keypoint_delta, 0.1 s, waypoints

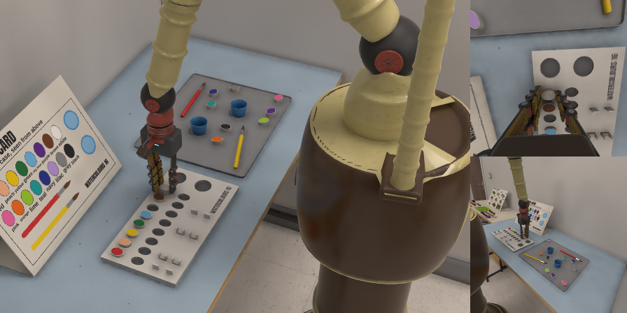R -173 1243 1343, 0 100 0, 91 0 -41, 30. Base. Camera 1284, 0 65 76, 100 -1 0

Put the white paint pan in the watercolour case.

R500505500489499504511499495 B500499500
